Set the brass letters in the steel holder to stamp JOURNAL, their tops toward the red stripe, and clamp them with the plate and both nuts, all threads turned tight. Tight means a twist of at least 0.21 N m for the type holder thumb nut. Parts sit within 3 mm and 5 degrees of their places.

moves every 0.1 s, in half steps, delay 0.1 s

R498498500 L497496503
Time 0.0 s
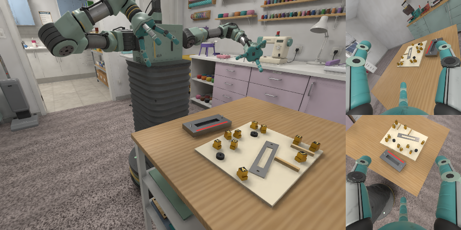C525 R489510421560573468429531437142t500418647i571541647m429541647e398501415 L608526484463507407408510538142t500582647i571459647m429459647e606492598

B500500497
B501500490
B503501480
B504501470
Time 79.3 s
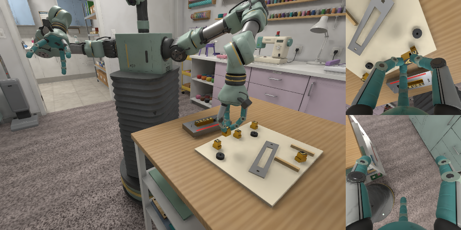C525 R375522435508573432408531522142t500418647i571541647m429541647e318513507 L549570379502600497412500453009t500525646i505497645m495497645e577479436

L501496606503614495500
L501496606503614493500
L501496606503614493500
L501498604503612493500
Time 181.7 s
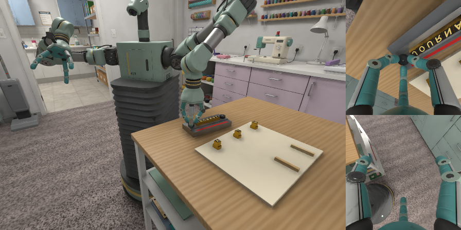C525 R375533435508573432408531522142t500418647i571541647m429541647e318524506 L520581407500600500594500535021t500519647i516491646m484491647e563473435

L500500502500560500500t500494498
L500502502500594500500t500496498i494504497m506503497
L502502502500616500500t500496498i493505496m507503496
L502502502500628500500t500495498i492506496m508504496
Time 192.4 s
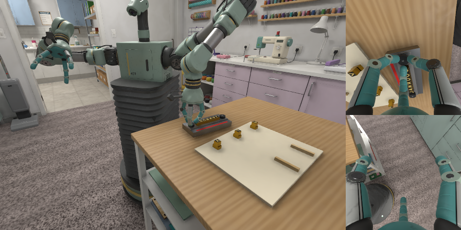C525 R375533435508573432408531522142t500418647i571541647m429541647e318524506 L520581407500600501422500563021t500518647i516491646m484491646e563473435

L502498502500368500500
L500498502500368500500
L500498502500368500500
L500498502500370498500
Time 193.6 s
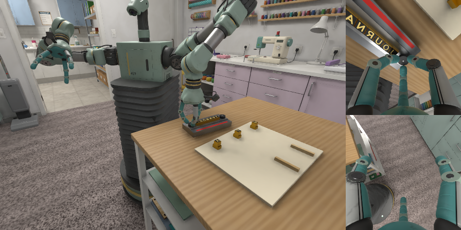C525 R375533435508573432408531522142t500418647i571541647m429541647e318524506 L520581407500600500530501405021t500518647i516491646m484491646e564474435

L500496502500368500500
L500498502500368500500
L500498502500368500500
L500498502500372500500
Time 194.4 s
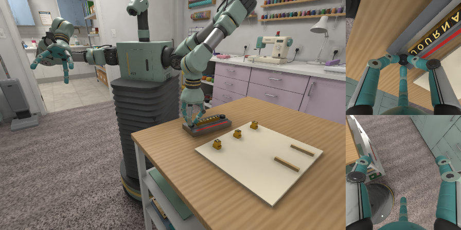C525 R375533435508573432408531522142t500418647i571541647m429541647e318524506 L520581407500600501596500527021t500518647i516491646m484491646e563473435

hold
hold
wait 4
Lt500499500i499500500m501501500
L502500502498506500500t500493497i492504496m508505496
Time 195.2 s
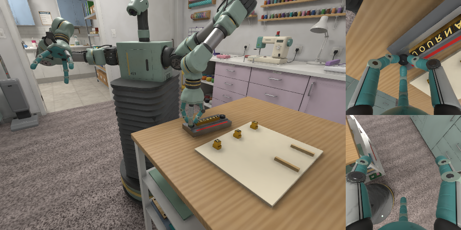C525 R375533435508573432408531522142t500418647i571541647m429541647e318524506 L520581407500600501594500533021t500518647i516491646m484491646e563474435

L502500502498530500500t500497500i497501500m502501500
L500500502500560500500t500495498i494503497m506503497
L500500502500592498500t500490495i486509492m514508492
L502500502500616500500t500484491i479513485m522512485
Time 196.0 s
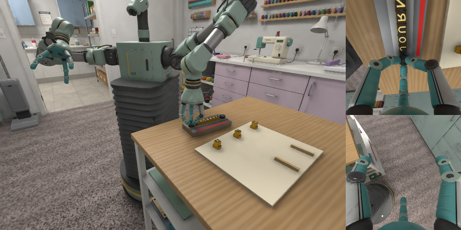C525 R375533435508573432408531522142t500418647i571541647m429541647e318524506 L520581408500600500575500434013t500513645i512491645m487493645e564474435

L502500500500632500500
L502500500498632500500m518510489
L502500500498632500500
L502500500498632500500t500488493i483511489
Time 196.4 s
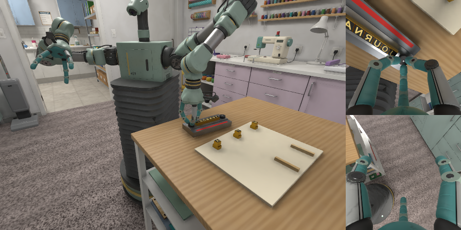C525 R375533435508573432408531522142t500418647i571541647m429541647e318524506 L520581408500600500500500400013t500513645i512491645m487493645e564474435

L500500500500632500500
L500500500500632500500
L500500500500632500500
L500500500498632500500e491496496
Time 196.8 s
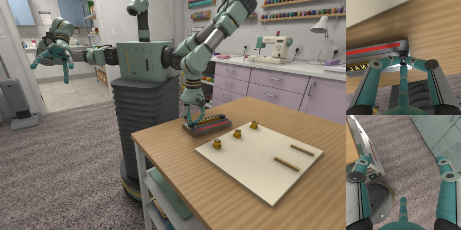C525 R375533435508573432408531522142t500418647i571541647m429541647e318524506 L520581408500600501425501434013t500513645i512491645m487493645e564474434

L500500500498632500500
L500500500498632500500
L500500500500634500500
L500500500500634500500
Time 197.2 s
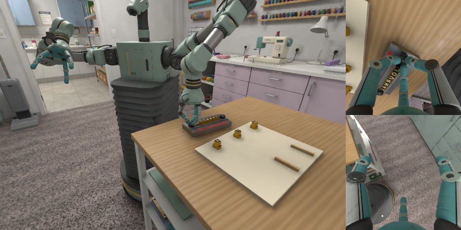C525 R375533435508573432408531522142t500418647i571541647m429541647e318524506 L520581407500600500401500513013t500513645i512491645m487493645e563473434

L500500502500632500500t500487493i482512488m519510488
L500500502500632500500
L500500502500632500500
L500500502500632500500
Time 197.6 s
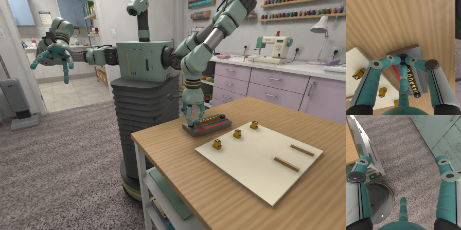C525 R375533435508573432408531522142t500418647i571541647m429541647e318524506 L520581407500600500445500584013t500514645i512492645m487493645e563473434

L500500502500632500500
L500500502500630500500
L500500502500614500500
L500500502500592500500
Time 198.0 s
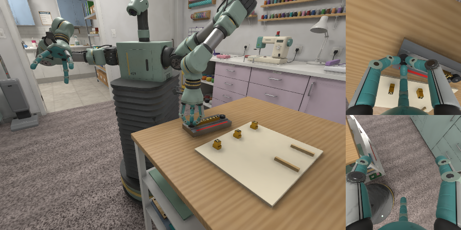C525 R375533435508573432408531522142t500418647i571541647m429541647e318524506 L520581407500600500526500597013t500514645i512492645m487493645e563474434

L500498502500556500500t500491495i487509492m514507492
L500496502500520500500t500499499i496504498m505502498
L502494502500476500500t500504501i503500501m498498501
L503494503500440500500t500505501i504499501m497497501
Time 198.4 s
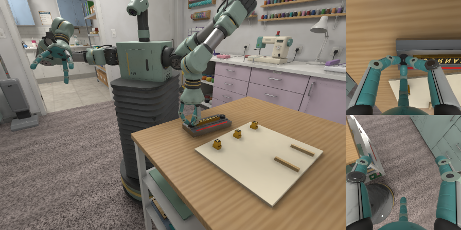C525 R375533435508573432408531522142t500418647i571541647m429541647e318524506 L520581407500600500554500584013t500514645i513492646m487493645e564474435

L501494504500404500500t500505501
L501496504500382500500t500502501e491496496
L500498502500370500500
L500498502500366500500
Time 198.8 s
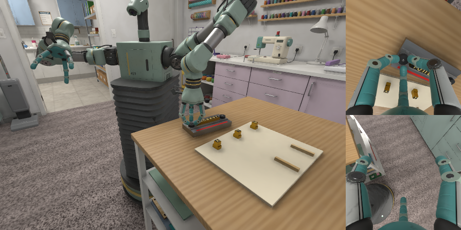C525 R375533435508573432408531522142t500418647i571541647m429541647e318524506 L520581407500600500495500600021t500519646i516491646m484491646e564473435

L500498502500366500500i499500500
L500498502500366500500
L500498502500366500500
L500498502498364500500e493498497
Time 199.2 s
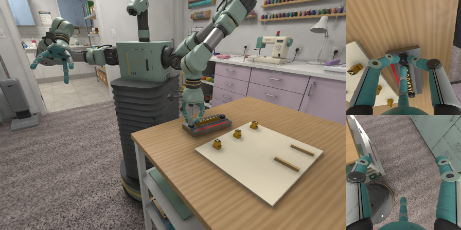C525 R375533435508573432408531522142t500418647i571541647m429541647e318524506 L520581407500600500421500561021t500519647i516491646m484491646e563473435

L500498502498364500500
L500498502498366500500
L500498502500366500500
L500498502500366500500e493496497
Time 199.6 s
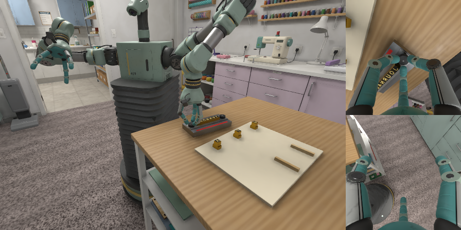C525 R375533435508573432408531522142t500418647i571541647m429541647e318524506 L520581407500600500402500478021t500519647i515491646m484491646e563473435

L500498502500366500500
L500496502498366500500
L500496502498366500500
L500498502500366500500e493496495
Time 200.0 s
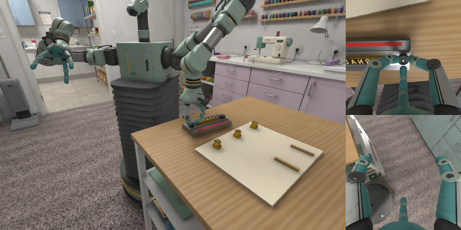C525 R375533435508573432408531522142t500418647i571541647m429541647e318524506 L520581407500600500454500411021t500519647i515491646m484491646e562472435

L500498502500366500500
L500498502500368500500e511514495
L500498502500382500500
L502498502500406500500
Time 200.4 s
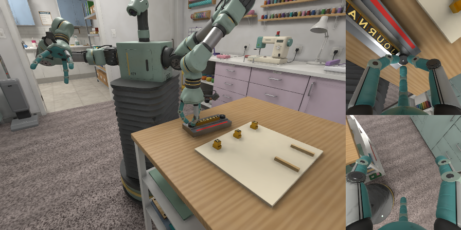C525 R375533435508573432408531522142t500418647i571541647m429541647e318524506 L520581408500600500536500407021t500519647i515491646m484491646e562472435

L502498502500442500500
hold
hold
hold
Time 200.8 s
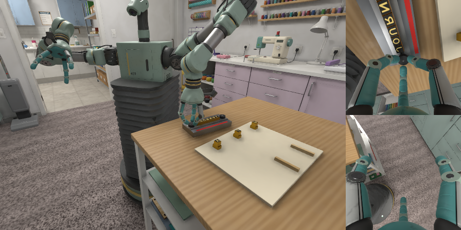C525 R375533435508573432408531522142t500418647i571541647m429541647e318524506 L520581407500600500566500425021t500519647i515491646m484491646e563473435

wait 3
L500502502498500500500
L500506502t500496500i497502500m503502500
L500506502t500496498i496503498m504502498
Lt500493497i492505496m508505496
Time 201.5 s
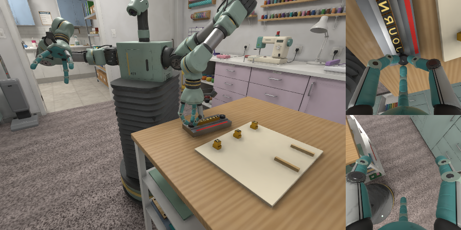C525 R375533435508573432408531522142t500418647i571541647m429541647e318524506 L520581407500600500566500424020t500518647i515491646m484491646e564474435

L500502500t500495498i493504497m506504497
L500502500500504500500t500496498i492504496m507504497
L500502500500530500500t500496499i492504497m507504497
L502502500500562500500t500495498i491505496m508505496
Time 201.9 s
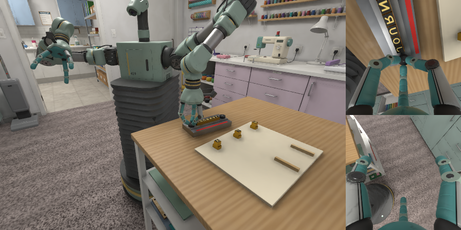C525 R375533435508573432408531522142t500418647i571541647m429541647e318524506 L520581408500600500565500424014t500514645i513492645m486492645e563474434

L502502500500596500500t500494497i490506495m510505495
L500502500500618500500t500493497i489506494m511506495
L500502500500630500500i488507494m512506494
L500502500500634500500t500491496i487508493m513507493
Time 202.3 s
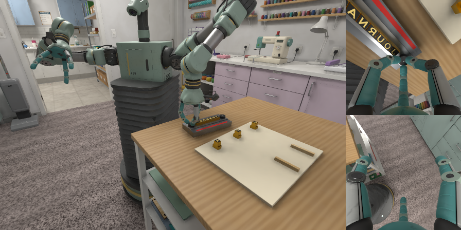C525 R375533435508573432408531522142t500418647i571541647m429541647e318524506 L520581408500600500518500402014t500514645i513492646m486493645e563474434

L500502500500636500500i486508492m514508492
L500504500500636500500t500490495i484509491m515508492
L500504500500636500500t500489495m516509491
L500504500500636502500t500489494i482510490m517510490
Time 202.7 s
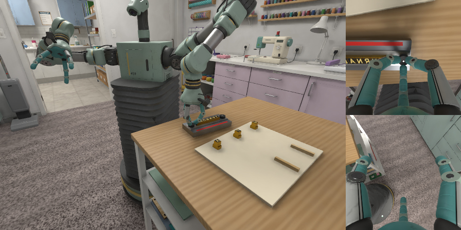C525 R375533435508573432408531522142t500418647i571541647m429541647e318524506 L520581408501600500438500422014t500514645i513492646m487492646e563474434

L500504500500636502500t500488493i482511488m518510489
L500504500500636500500t500487493i481512488m519511488
L498504502498634500500
L498504502500636500500
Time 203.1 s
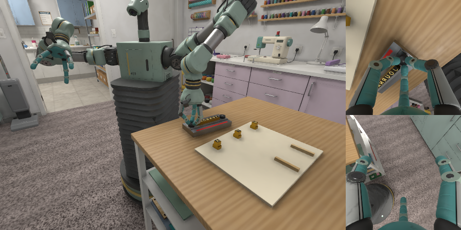C525 R375533435508573432408531522142t500418647i571541647m429541647e318524506 L520581407500600500400500497013t500513645i511490646m485495646e563474434

L500504502500636502500t500488494i484513489m519508489
L500504502500636500500
L500502502500636500500
L500502502500634500500t500488494
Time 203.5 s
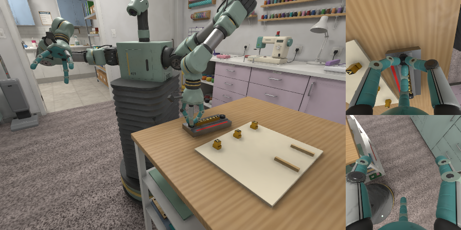C525 R375533435508573432408531522142t500418647i571541647m429541647e318524506 L520581407500600500432500574013t500513645i511490646m485495646e563474434

L500502502500618500500
L500502502500596500500t500489494i485512490m519507490
L500500502500560500500t500492496i490510493m516502493
L500496502500526500500t500501499i500506498m507495498
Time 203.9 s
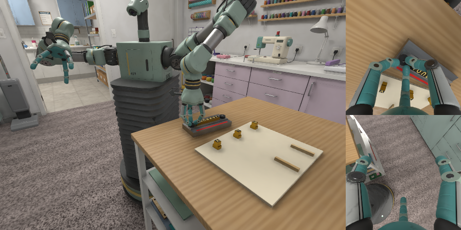C525 R375533435508573432408531522142t500418647i571541647m429541647e318524506 L520581407500600500501500600015t500513645i508486645m483499645e563474434

L500490502500488502500t500510501i511501501m498489501
L500486502500462502500t500512502i513501502m496487502e497490507
L501486504500448500500i513499502m493491502e495490505
L500492502498448500500t500504501i507501501m496496501
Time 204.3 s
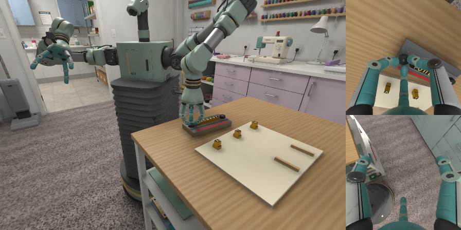C525 R375533435508573432408531522142t500418647i571541647m429541647e318524506 L520580407500600500501500600024t500521646i515487646m483491646e563473435

L500496502500464500500i502501500m499499500
hold
Lt500499500
hold
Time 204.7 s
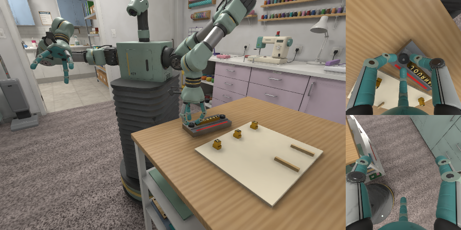C525 R375533435508573432408531522142t500418647i571541647m429541647e318524506 L520580407500600500477500597033t500525647i521488647m479487647e563472436

hold
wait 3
L502506502
L502512502
L503518503
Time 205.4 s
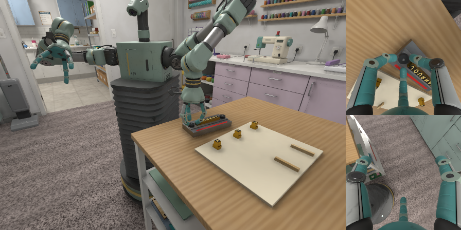C525 R375533435508573432408531522142t500418647i571541647m429541647e318524506 L520580407500600500477500597032t500524647i521488647m479487647e563473435

L500516502
L500510502
L500504502
hold
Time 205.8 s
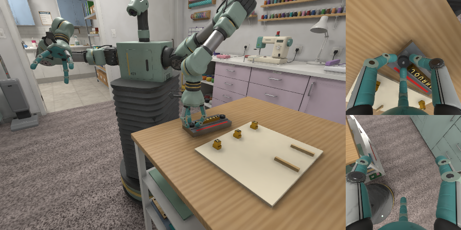C525 R375533435508573432408531522142t500418647i571541647m429541647e318524506 L520583407500600500477500597032t500524647i521488647m479487647e563474433

hold
Lt500495500i497502500m503502500
Li496503500m504503500
Lt500497500i496503500
Lt500500499i496503500m504503500
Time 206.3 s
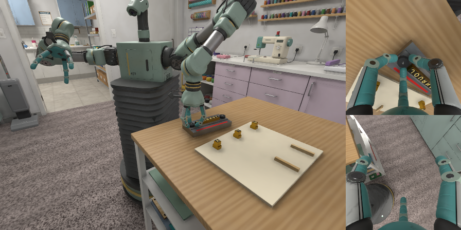C525 R375533435508573432408531522142t500418647i571541647m429541647e318524506 L520583408500600500477500597028t500522647i519489647m481489647e563474433

Lt500494497i494504497m505503497
Lt500492497i492505496m508504496
L500500502500502498500t500491497i491505495m508504495
L500498502500516498500i491505495m509505496
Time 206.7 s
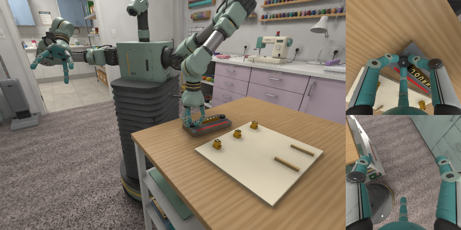C525 R375533435508573432408531522142t500418647i571541647m429541647e318524506 L520583407500600500477500597023t500520646i517490647m483491646e563474433

L500498502500532500500t500491497i490506495m510505496
L502498502500544500500i489507495m512506495
L502498502498550500500t500490496i489509494m514505494
L502498502498552500500t500489495i488510493m516505493
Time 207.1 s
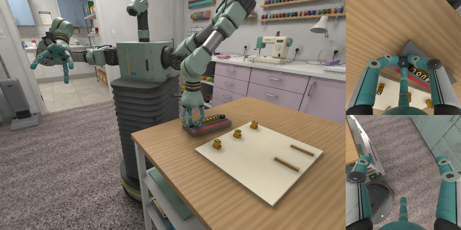C525 R375533435508573432408531522142t500418647i571541647m429541647e318524506 L520583408500600500493500600023t500519646i516489646m482492646e562474433

L500498502500548500500t500488494i487512492m517504492
L500498500500538500500i487513492m518504492
L500498500500528500500t500487494i487515491m519503491
L500498500500516500500t500486494i487517491m521503491
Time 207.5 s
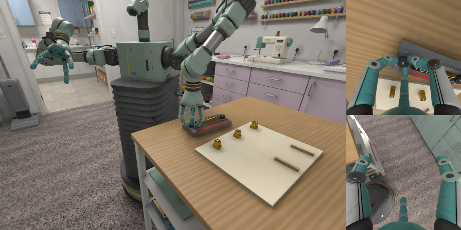C525 R375533435508573432408531522142t500418647i571541647m429541647e318524506 L520583408500600500523500597022t500518646i514487646m482494646e562474433

L500498502500508500500t500485493i487518490m522502490
Li486519489m524502489
Lt500484492i486520488m525502488
Lt500483491i485521487m526502487
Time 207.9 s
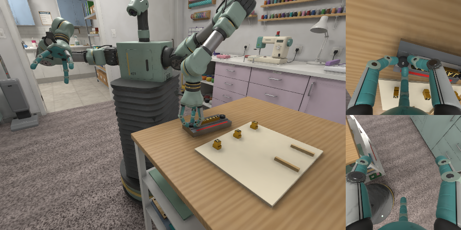C525 R375533435508573432408531522142t500418647i571541647m429541647e318524506 L520583408500600500530500595021t500518646i514487646m482494646e562474433

L500498500500504500500t500482491i484522486m527503486
L500498500500516500500i483523485m528503485
L500498500498526500500t500481490i482524485m529504485
L500498502498522500500t499480489i482524484m530504484
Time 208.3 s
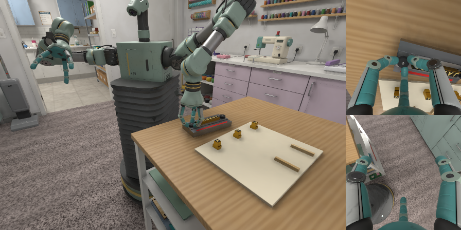C525 R375533435508573432408531522142t500418647i571541647m429541647e318524506 L520584408500600500532499595021t500518646i514488646m483493646e562474433

Lt499479489i481525483m531505483
Lt499478488i480525482m531505482
L500498502500504500500i479526481m532506481
Lt499477487i478526480m533506480
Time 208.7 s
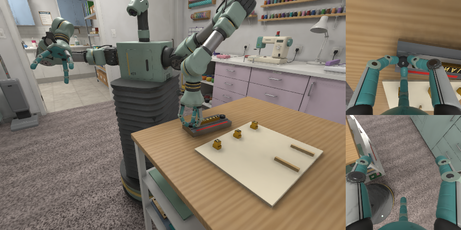C525 R375533435508573432408531522142t500418647i571541647m429541647e318524506 L520584408500600500541500591021t500518646i515488646m483493646e562474433

Lt499476486i477526479m534507479
L500498502500504500500
L500498502500516500500
L500498500500526500500
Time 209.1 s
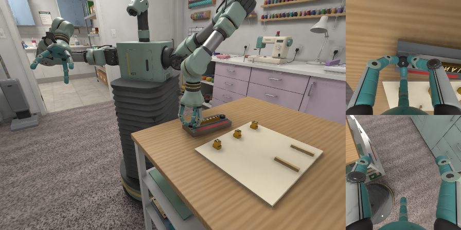C525 R375533435508573432408531522142t500418647i571541647m429541647e318524506 L520584408500600500541500591020t500518646i515489646m484492646e562474433

L500498500500522500500t499476486i477527479m534506479
hold
hold
hold
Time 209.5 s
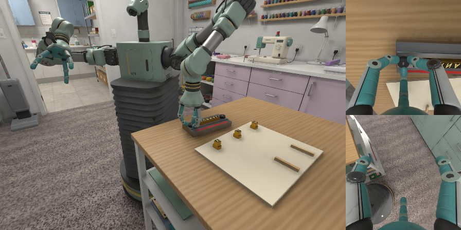C525 R375533435508573432408531522142t500418647i571541647m429541647e318524506 L520584408500600500551500586020t500518646i515490646m483492646e562474433

L502498500498502500500t500487494i486511492m519506491
L502498500498500500500t500499500i499500500m500501500
L502498502500496500500t500502500i501499500m499499500
L502498502500494500500t500503500i502499500m498498500
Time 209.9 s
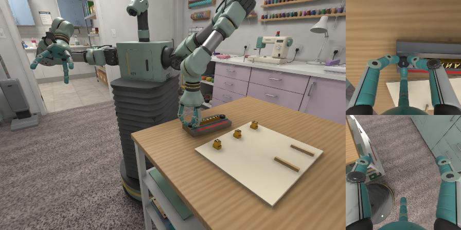C525 R375533435508573432408531522142t500418647i571541647m429541647e318524506 L520583408500600500550500586022t500518646i515490646m482492646e562474433

L502498502500492500500i502499499
L502496502500488500500
L502496502500474500500t500501500i501500500
L502496502500454500500
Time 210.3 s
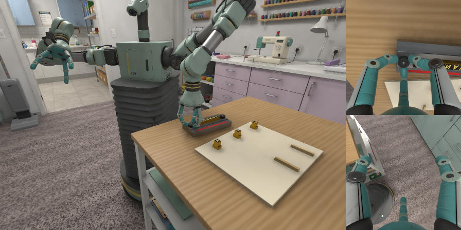C525 R375533435508573432408531522142t500418647i571541647m429541647e318524506 L520583407500600500546500589027t500521646i518489645m480490646e562474433

L500498502498432500500
L500498502498420500500
L500498502500422500500e495498497
L500498502500436500500
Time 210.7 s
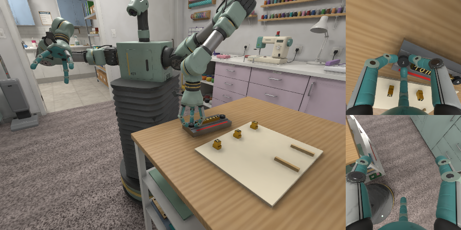C525 R375533435508573432408531522142t500418647i571541647m429541647e318524506 L520583407500600500509500600028t500522646i519489646m480490646e562474433

L500498502500460500500t500501500i501500500m500499500
hold
Li501499500
Lt500501500i501499500m499499500
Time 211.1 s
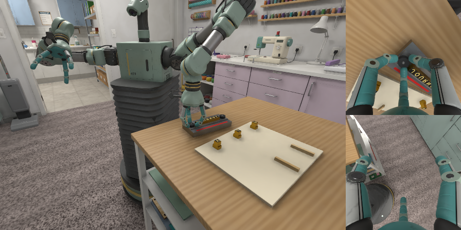C525 R375533435508573432408531522142t500418647i571541647m429541647e318524506 L520583407501600500479500598029t500522646i519489646m480490646e562474433

hold
hold
Lm500499500
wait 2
Li501500500
L500500502t500497501i498502501m503502501
Lt500496501i497502501
Lt500496500m504502500
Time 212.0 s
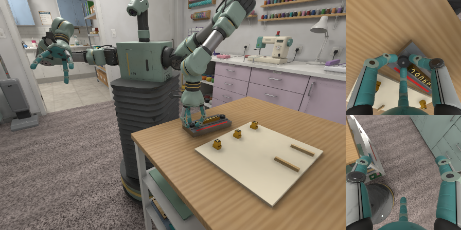C525 R375533435508573432408531522142t500418647i571541647m429541647e318524506 L520583407501600500479500598029t500522647i520489647m481489647e562474433

Lt500494500i495503500m505503500
Lt500499499i498501499m503502499
Lt500490495i487508493m513507493
Lt500481490i477514485m523514485
Lt500478488i473515482m527516482
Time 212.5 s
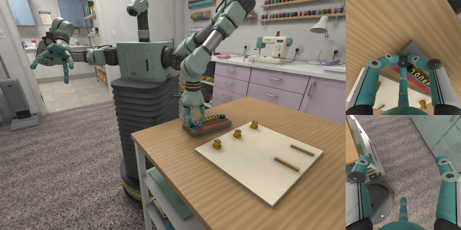C525 R375533435508573432408531522142t500418647i571541647m429541647e318524506 L520583407501600500479500598022t500519646i517491647m484490646e562474433

Lt500476486i470516479m529517479
hold
L500498502500502500500i470517478
L500498502500512500500t500476487m529518479
L500498502500526500500
L500498502500536500500
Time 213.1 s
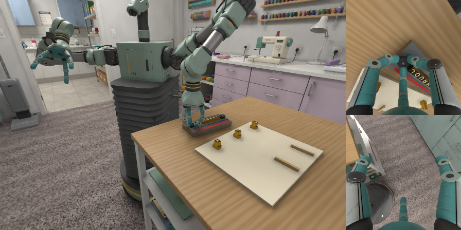C525 R375533435508573432408531522142t500418647i571541647m429541647e318524506 L520584408500600500482500598021t500518646i516491646m484491646e562474433

L502498502500542500500
L502498502500542500500
L502498502500538500500i474520480m532514479
L502498502500532500500
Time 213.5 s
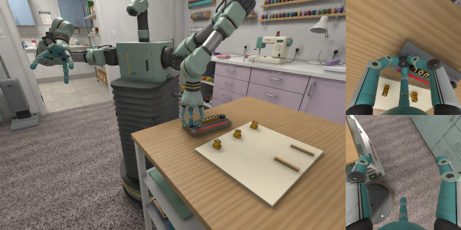C525 R375533435508573432408531522142t500418647i571541647m429541647e318524506 L520584408500600500506500600021t500518646i513488646m482494646e562474433

L502498502500526500500i477523480m533510479
L502498502500516500500
Lt500477487i479525480m534508479
hold
